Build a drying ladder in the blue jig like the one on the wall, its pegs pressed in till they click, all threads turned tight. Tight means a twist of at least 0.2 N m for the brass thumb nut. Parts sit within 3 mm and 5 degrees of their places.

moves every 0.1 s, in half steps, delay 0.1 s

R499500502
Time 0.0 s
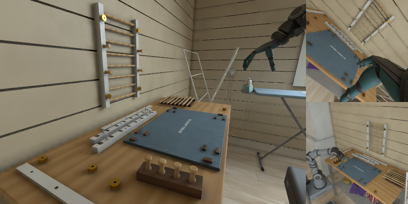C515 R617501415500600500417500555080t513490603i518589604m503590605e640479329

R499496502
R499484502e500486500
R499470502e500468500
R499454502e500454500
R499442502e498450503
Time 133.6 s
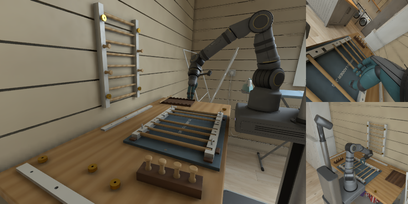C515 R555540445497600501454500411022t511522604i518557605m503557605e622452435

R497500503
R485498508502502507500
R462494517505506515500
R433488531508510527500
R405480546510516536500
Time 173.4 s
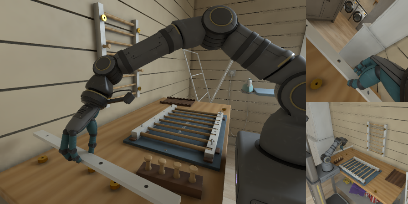C515 R463548331499600501446500416022t514521606i518556606m503557605e547472362

R547486569500562497500
R540492560500564497500
R537496557500564500500
R535498553500566500500
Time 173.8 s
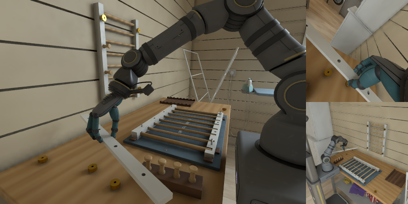C515 R472545344500600501419501442022t514521606i518556606m503557605e560461361

R535498553500564500500
R535500553501564499500
R535500553501564499500
R535500553501564499500
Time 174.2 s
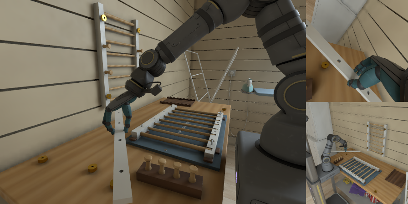C515 R479545355501600500401501485022t514521606i518556606m503557605e569453351

R535498553501566499500
R535498553501566499500
R535498553500564500500
R537498554500564500500
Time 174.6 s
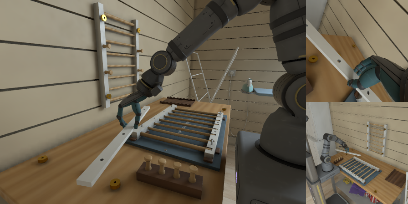C515 R485545363501600500402501522022t514521606i518556606m503557605e572451344

R536498556500564500500
R534498554501566499500
R534500557500566497500
R534500557501566499500
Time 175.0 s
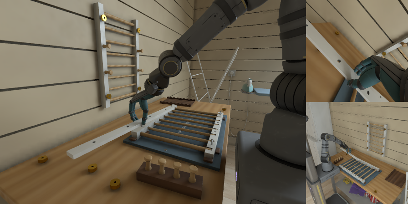C515 R491545372501600499419501559022t514521606i518556606m503557605e573451337

R536498556501566499500
R535498553501566499500e480508478
R538498553501566499500
R538500550501566499500
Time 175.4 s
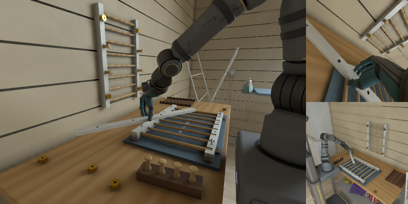C515 R498544382501600498450502587022t514521606i518556606m503557605e571451334

R541500550501564499500
R544500547499564499500
R547500544499564499500
R548498540500564500500
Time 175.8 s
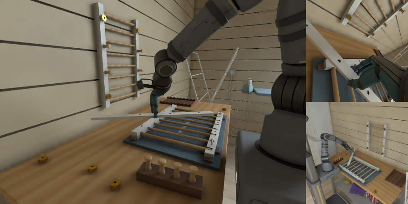C515 R506545391501600498490502599022t514521606i518556606m503557605e566453332

R549500538500564500500
R553498537500566500500
R553500534499566499500
R556500528499564499500
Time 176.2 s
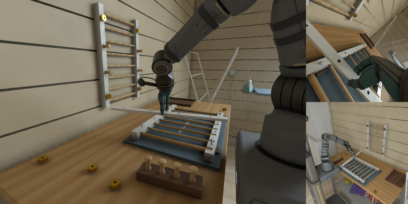C515 R515545399499600497531503595022t514521606i518556606m503557605e561456332

R557500527500564500500
R560498524500564500500
R560498521500564500500
R561498517499564499500
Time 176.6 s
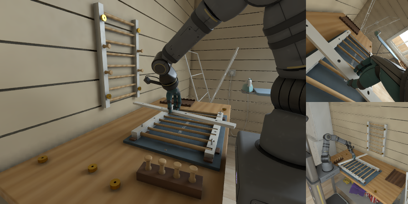C515 R527544404498600498571503570022t514521606i518556606m503557605e556459334

R561500514499564499500
R561500511500564500500
R561500508500564500500
R562498507500564500500
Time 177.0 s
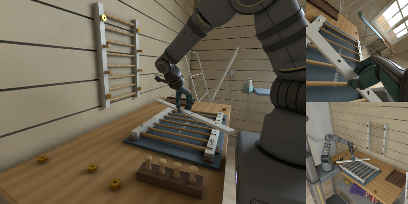C515 R537545406497600498591504540022t514521606i518556606m503557605e553460336

R564498505500564500500
R564500505500564500500
R567502505500564500500
R577506506499564499500
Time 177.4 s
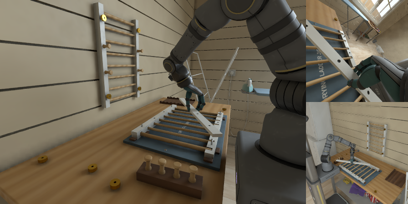C515 R548545407496600500600504500022t514521606i518556606m503557605e552461340

R589512507500562500500
R603524507500550500500
R608538508500534500500
R584548505500518500500
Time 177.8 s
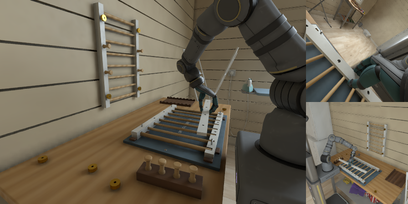C515 R564547408496600501592504462022t514521606i518556606m503556605e551463347

R551550504
R520534502
hold
hold
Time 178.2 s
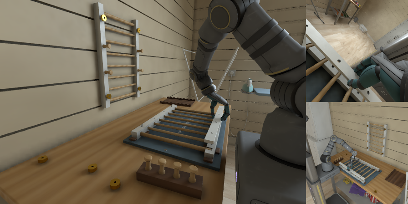C515 R576556409496600501589504455022t514521606i518556606m503556605e550465352

hold
hold
hold
hold
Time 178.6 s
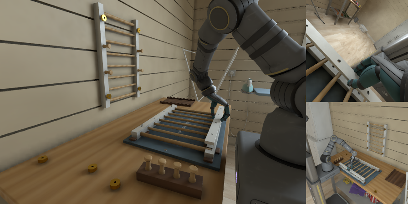C515 R576556409496600502589504455022t514521606i518556606m503557605e550465352

hold
hold
R499500499
hold
hold
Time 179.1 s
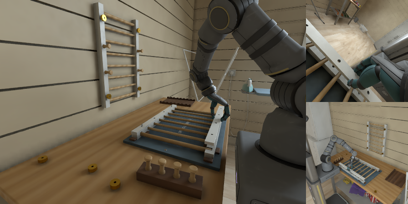C515 R576556409496600502589504455022t514521606i518556606m503557605e550465352

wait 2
R500502500
R501506499500498500500
R501510499
R500510500
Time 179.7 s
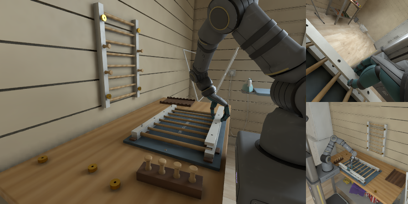C515 R576556409496600502589504455022t514521606i518556606m503556605e550465352

R500510500
R500510500
R500512500
R499512501
